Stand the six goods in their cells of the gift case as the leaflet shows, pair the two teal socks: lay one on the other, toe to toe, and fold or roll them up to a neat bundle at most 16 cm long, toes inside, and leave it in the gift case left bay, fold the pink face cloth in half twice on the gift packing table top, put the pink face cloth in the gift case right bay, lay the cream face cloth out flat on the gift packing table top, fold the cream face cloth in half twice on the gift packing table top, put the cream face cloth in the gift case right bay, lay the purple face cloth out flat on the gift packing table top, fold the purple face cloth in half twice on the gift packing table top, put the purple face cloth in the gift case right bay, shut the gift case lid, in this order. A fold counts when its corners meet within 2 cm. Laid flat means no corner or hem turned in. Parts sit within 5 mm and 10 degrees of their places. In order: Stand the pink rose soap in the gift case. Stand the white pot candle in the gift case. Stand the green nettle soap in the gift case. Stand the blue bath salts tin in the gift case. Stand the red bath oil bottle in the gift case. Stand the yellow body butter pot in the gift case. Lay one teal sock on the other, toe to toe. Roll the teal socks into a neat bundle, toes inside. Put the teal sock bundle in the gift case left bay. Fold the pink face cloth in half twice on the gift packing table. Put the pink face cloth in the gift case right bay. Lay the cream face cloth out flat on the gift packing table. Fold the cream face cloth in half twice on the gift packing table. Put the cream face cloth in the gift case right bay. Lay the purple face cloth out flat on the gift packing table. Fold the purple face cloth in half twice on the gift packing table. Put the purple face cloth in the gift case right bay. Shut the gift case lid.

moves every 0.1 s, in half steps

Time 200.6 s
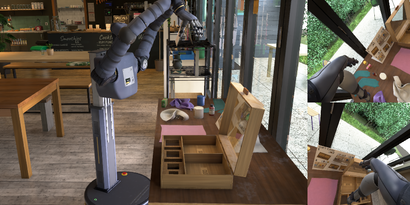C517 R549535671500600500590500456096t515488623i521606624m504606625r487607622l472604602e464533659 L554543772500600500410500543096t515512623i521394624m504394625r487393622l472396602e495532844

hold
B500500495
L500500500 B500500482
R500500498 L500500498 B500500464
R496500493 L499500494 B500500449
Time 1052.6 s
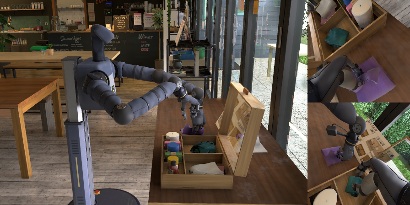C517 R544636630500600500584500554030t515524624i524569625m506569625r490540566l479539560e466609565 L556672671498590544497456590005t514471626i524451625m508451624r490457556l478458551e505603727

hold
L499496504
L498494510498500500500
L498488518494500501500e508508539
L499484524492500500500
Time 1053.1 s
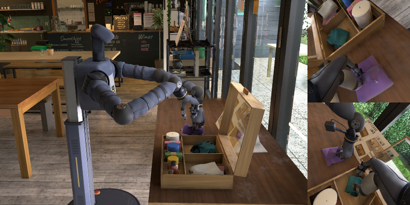C517 R544636630500600500584500554030t515524624i524569625m506569625r490540566l479539560e466609565 L556670674498591541497459591005t514471626i524451625m508451624r490457556l478458551e506603732

L499482531490498500500
L498480534490498500500
L496482538487500501500
L496486538485500501500
L498490536488500499500
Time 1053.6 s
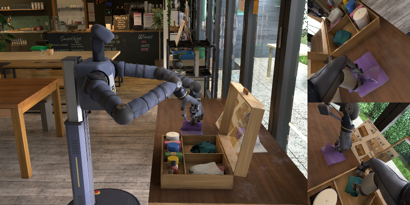C517 R544636630500600500584500554030t515524624i524569625m506569625r490540566l479539560e466609565 L556666683499595530496470595005t514471626i524450625m508450625r490457556l478458551e507603749

L498492528490500500500t503472491
L498496518494500501500
L500498510496500501500
L501498506
Li496512495m497510495
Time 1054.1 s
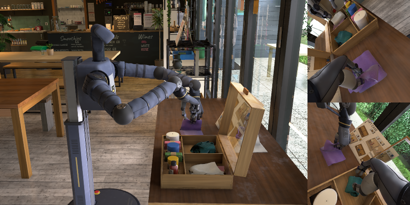C517 R544636630500600500584500554030t515524624i524569625m506569625r490540566l479539560e466609565 L556665687499597526496474597005t515470626i524450626m508450625r490457556l478458551e507603757

hold
hold
hold
hold
L499502496502500500500
L500504492504500499500
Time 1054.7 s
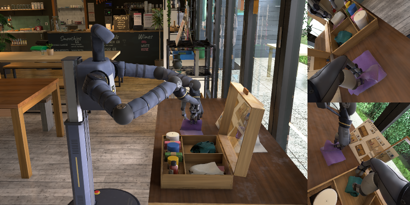C517 R544636630500600500584500554030t515524624i524569625m506569625r490540566l479539560e466609565 L555665686498597526496474596005t514470626i524450626m504450625r490457556l478458551e507603756

L501506486506500499500
L502506480508500500500
L501510476510500500500
L502512474510500500500e502496453
L500516473510500500500e503492449
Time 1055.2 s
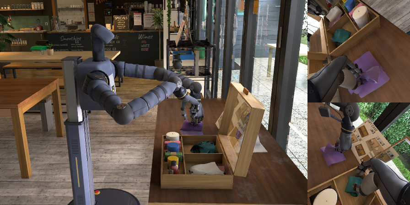C517 R544636630500600500584500554030t515524624i524569625m506569625r490540566l479539560e466609565 L556668681498594534496466594005t514470626i524450626m504450625r490457556l478458551e507603746

L501516476512500501500e497498450
L500514480510500500500
L500512484508500500500
L500510490506500499500
L499506494
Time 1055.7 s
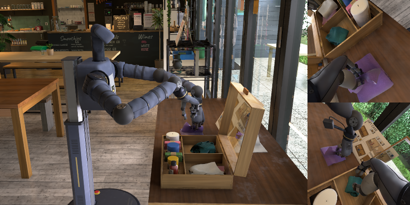C517 R544636630500600500584500554030t515524624i524569625m506569625r490540566l479539560e466609565 L556671676498591541496458591005t513470626i524450625m504450625r490457556l478458551e507604735

hold
L500502500
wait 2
L500498500
hold
L501500496
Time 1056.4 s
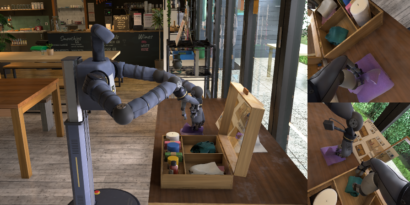C517 R544636630500600500584500554030t515524624i524569625m506569625r490540566l479539560e466609565 L556672676498591542496458591005t513470626i524450625m504450625r490457556l478458551e506604735

L500502492
L500502490
L500502492
hold
hold
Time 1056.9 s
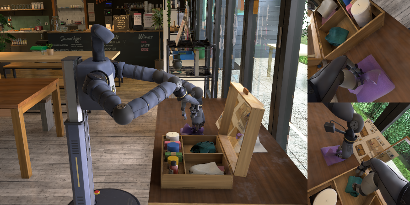C517 R544636630500600500584500554030t515524624i524569625m506569625r490540566l479539560e466609565 L556672674498591542496458591005t513470626i524450625m504450625r490457556l478458551e506604732

hold
hold
L499498504
L500498508
L501500506
hold
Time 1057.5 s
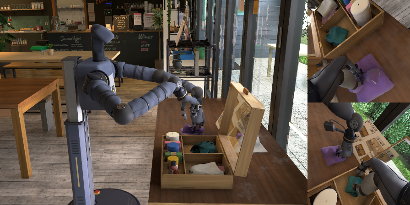C517 R544636630500600500584500554030t515524624i524569625m506569625r490540566l479539560e466609565 L556672675498591542496458591005t513470626i524450625m504450625r490457556l478458551e506604734

hold
L498500500502500500500
hold
hold
L503496505496500499500
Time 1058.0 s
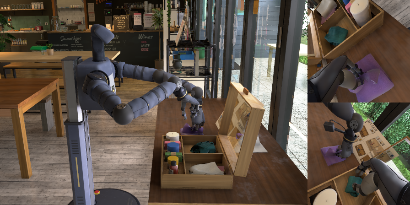C517 R544636630500600500584500554030t515524624i524569625m506569625r490540566l479539560e466609565 L556672675498591542496458591005t513470626i524450625m504450625r490457556l478458551e506604733

L505492507492500498500t503483494i500501499m502500498r500501502l500501501
L503494505492500500500t502503499i501482502m502482501r500502506l501501503
L500498498492500500500t501517499i501474501m502471501r500502505l501502507
L499500494492500500500t501521499i499471499m500474500r500502507l500501505
L499500494492500500500t500518499m500481499l500501503
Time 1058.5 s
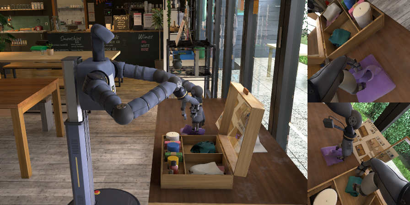C517 R544636630500600500584500554030t515524624i524569625m506569625r490540566l479539560e466609565 L557671675498594535496465594048t515485625i524423626m506422626r490460563l479460557e507605738

L501500496492500500500t500507499m500492499r500501504l500500502
L501500496492500500500i500497500
L499500496492500498500l500500502
L499500496492500498500
L501498496492500500500i500501500
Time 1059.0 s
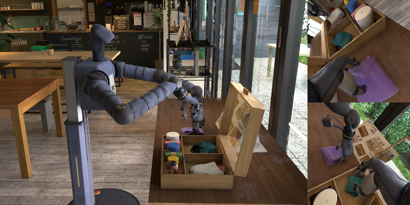C517 R544636630500600500584500554030t515524624i524569625m506569625r490540566l479539560e466609565 L557671673499596528496472596057t515489624i524417626m506417625r490460566l478461559e507606740

L499498494490500500500
L499498494490500500500
L499498494492500500500
L501498496492500500500
L501500496492500500500
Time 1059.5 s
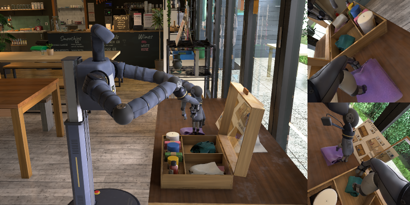C517 R544636630500600500584500554030t515524624i524569625m506569625r490540566l479539560e466609565 L557671671499598519496481598057t515489624i524418626m506417625r490460566l478461559e506608743

L499500494494500499500
L499498494
L499498494498500500500
L499498494
L499500496
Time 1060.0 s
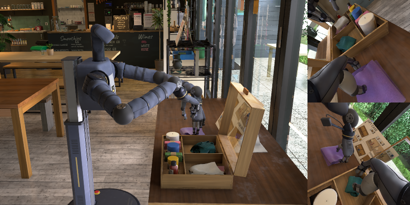C517 R544636630500600500584500554030t515524624i524569625m506569625r490540566l479539560e466609565 L557671670499599517496483598057t515489624i524418626m506417625r490460566l478461559e506609743

L500500498
hold
hold
L500492502t500495500i500504500m500504500
L500480502i500505500m500505500
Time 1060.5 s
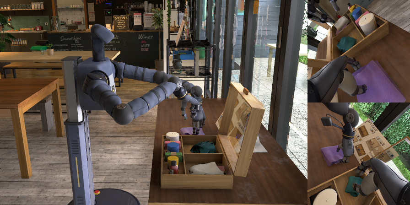C517 R544636630500600500584500554030t515524624i524569625m506569625r490540566l479539560e466609565 L557670670499599517496483598055t515489624i524418626m506418625r490460566l478461559e506609743

L499466504t500495500i500505500m500505500e504478511
L498462508496500501500t500496500i500505500m500505500e503474521
L499474522488500499500t500496500i500504500m500505500e500494545
L498488536480498500500t500496500
L498496545476498499500t500496500i500503500
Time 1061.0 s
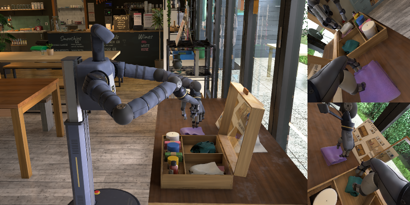C517 R544636630500600500584500554030t515524624i524569625m506569625r490540566l479539560e466609565 L556663675500600506495494600040t515481624i524426626m506426625r490460566l478461559e507606753

L498498547476498499500t500499500i500501500
L496500544476498499500t500496500i500503500m500503500
L497498542476500499500t500500501i500499500m500499500
L497498542478500499500m500499500
L496500544478498499500t500502500
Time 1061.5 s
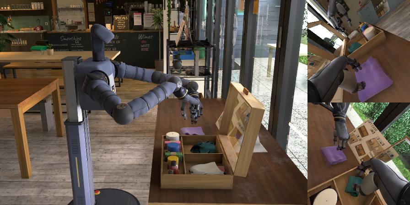C517 R544636630500600500584500554030t515524624i524569625m506569625r490540566l479539560e466609565 L556663686501599484494516599038t515480625i524427626m506426625r490460566l478461559e501614771

L496502544475498501500
L497504542475500501500e474524543
L497514530482500500500e479522528
L498522518490500500500e485524513
L498524508
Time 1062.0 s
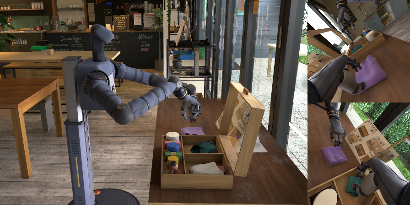C517 R544636630500600500584500554030t515524624i524569625m506569625r490540566l479539560e466609565 L555665693502595469494532595039t515480624i524426626m506426625r490460566l478461559e495622780

L500518502
L500508500
L500502500
L500500500
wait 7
L500504500
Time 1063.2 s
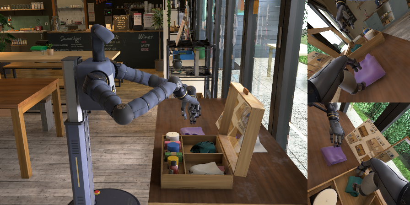C517 R544636630500600500584500554030t515524624i524569625m506569625r490540566l479539560e466609565 L555668694502595468494532595039t515480624i524426626m506426625r490460566l478461559e494623780

L500508500
L500512500
L500514500
L500520502
L500524502498500500500
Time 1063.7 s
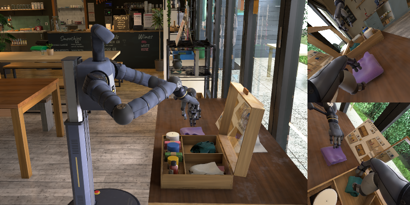C517 R544636630500600500584500554030t515524624i524569625m506569625r490540566l479539560e466609565 L555672694502595468494532595039t515480624i524426626m506426625r490460566l478461559e494625779

L500524500
L500524500
L502520500
L500518502
L500512502
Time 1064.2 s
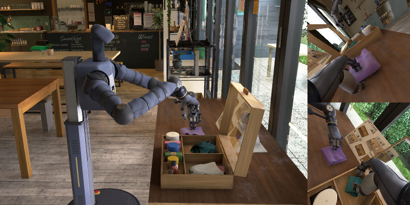C517 R544636630500600500584500554030t515524624i524569625m506569625r490540566l479539560e466609565 L555678694502595468494532594039t515480624i524426626m506426625r490460566l478461559e493628777

L500506500
L500502500
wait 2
L500502498494500499500t500495500i500506500m500505500
L501502496490500500500
L499502496490500500500i500506500m500505500
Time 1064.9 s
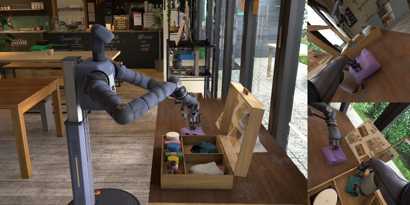C517 R544636630500600500584500554030t515524624i524569625m506569625r490540566l479539560e466609565 L556678693502593464494536593032t515477624i524430626m506429625r490460566l478461559e492630777

L499500496490500498500t500496500i500506500m500505500
L501498494t500497500i500506499m500505500
L501498494496500501500t500497500i500507499m500505500
L501496494500500500500t500496500i500506500m500505500
L499496496504500501500m500505500
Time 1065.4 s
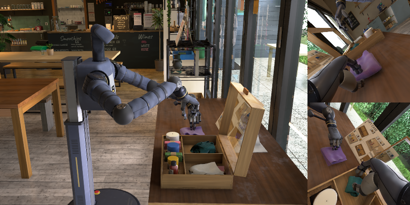C517 R544636630500600500584500554030t515524624i524569625m506569625r490540566l479539560e466609565 L556678692502591459494541591022t515473624i524437625m506435625r490460566l478461559e492632776

L499494494506500499500t500496500i500505500m500505500
L501496494508500500500t500496500i500506500m500505500
L501496494508500502500t500496500i500507500m500506500
L501496494506500501500t500495500i500507500m500506500
Lt500494500i499508499m500506499
